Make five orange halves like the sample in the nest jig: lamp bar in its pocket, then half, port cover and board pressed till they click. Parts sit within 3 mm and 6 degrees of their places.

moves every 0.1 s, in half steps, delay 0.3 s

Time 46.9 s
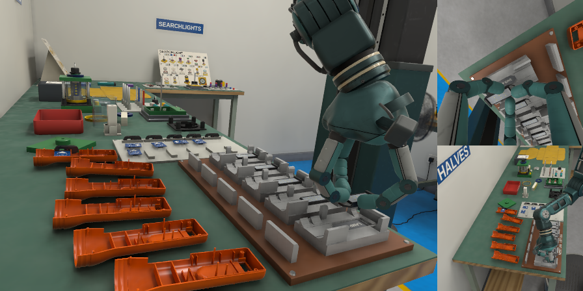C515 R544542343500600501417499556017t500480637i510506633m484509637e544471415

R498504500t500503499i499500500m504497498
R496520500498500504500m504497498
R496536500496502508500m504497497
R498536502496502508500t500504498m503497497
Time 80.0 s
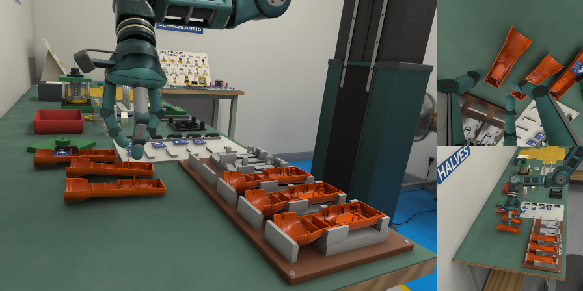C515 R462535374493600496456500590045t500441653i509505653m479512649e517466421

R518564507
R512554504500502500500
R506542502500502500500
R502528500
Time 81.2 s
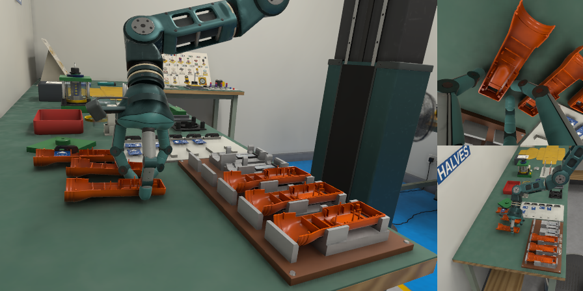C515 R466551374493600497460500592045t500441653i509505653m479512649e516465419

Rt500512499m506497501
Rt500516498i497499499m506497501
Rt500520496i496497497m506497500
Rt500521495i493496496m506497500
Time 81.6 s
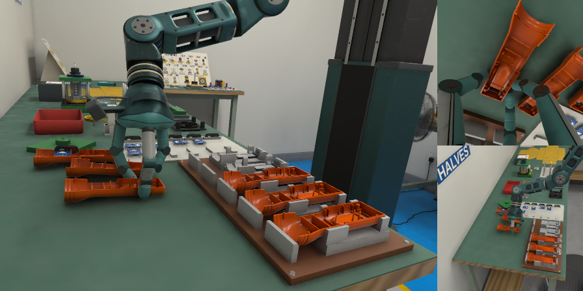C515 R466551374493600497460500592038t500448653i510506653m484509650e516465420

Rt500523495i491495495m506497500
Ri489494494m506497500
hold
hold
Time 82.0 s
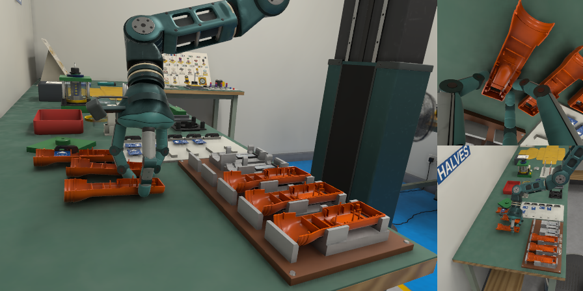C515 R466551374493600497460500592035t500451653i511507653m486508652e516465420

R500482500
R500462500
R500438500
R506422504
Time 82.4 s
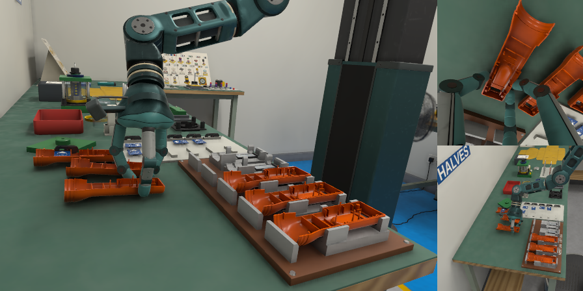C515 R466551374493600497460500592035t500451652i511506653m487508654e516465419

R533436531
R562460558502500498500
R580482575504498494500
R587494581
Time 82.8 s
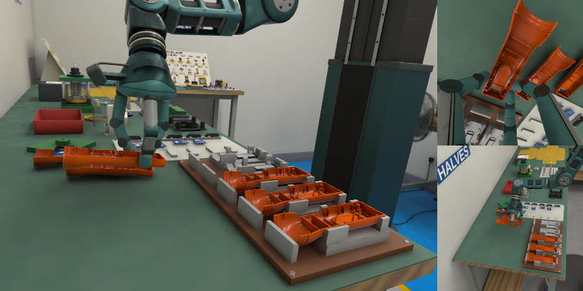C515 R467537375493600496460500591035t500451652i511506653m487508655e521468422

R587500581502498494500
R587500579502498494500
R587500579504498494500
R587500581
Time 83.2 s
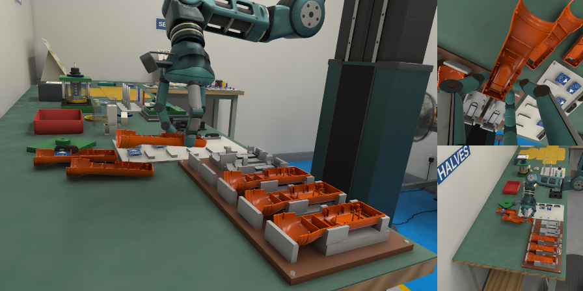C515 R484533391495600498459500591035t500451652i511506653m487508655e538473432

R578500575504498496500
R570500566502498496500
R550500546502498496500
R529502527
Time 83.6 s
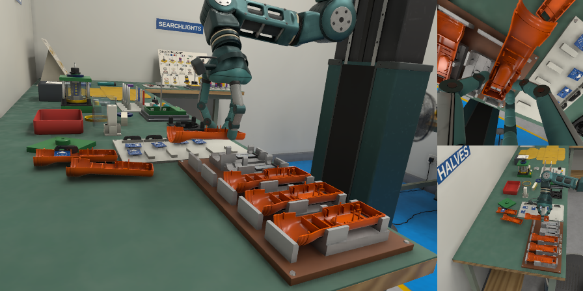C515 R503533408499600499458501591035t500451652i511506653m487508655e558474439

R512502512
hold
hold
hold
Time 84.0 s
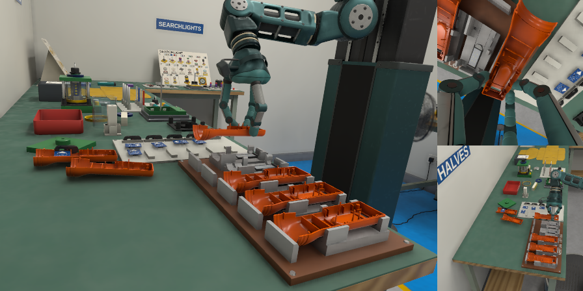C515 R512533417501600499457501590035t500451652i511506653m487508655e570472438

R502510500506504492500
R504520498510508486500
R502526498506506490500
R498528500
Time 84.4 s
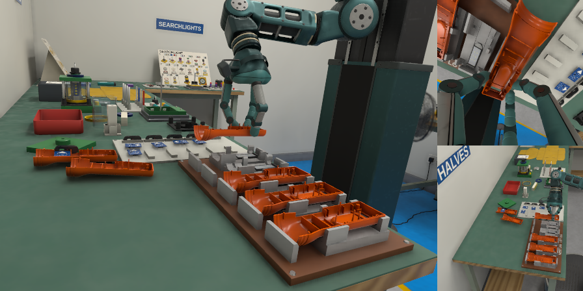C515 R513533417501600500457501590035t500451652i511506653m487508655e570472438

R498526500
R500522500
R502522500498500506500
R502524500496500508500
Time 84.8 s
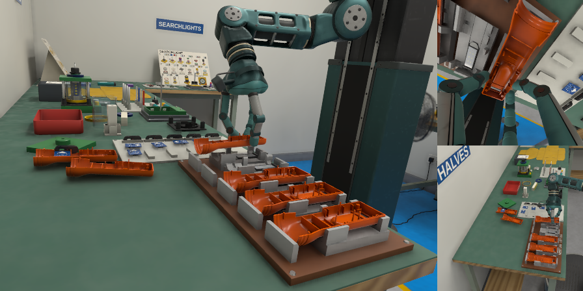C515 R513538417508600504460500592035t500451652i511506653m487508655e567472439

R502520500
R502514502t500503500m503498499
R502512500
Ri492495496m501500500
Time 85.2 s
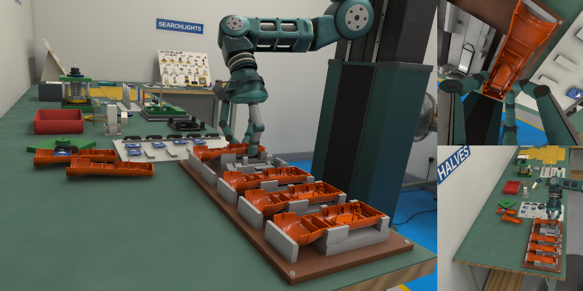C515 R513544417504600502460500592033t500451652i510506653m488507654e568472438

Rt500506500i495497498m499501501
R506502498i498498499
Rt500491500i500500501m500500499
Rt500484499m500500498
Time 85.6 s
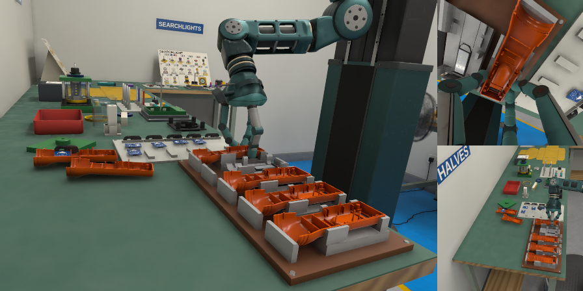C515 R512545417504600502460500592033t500448653i509505652m490506653e567472438

Rt500480498m498501499
Rt500494500i499499499m498501499
Rt500505501i498499498
Rt500509501m498501501
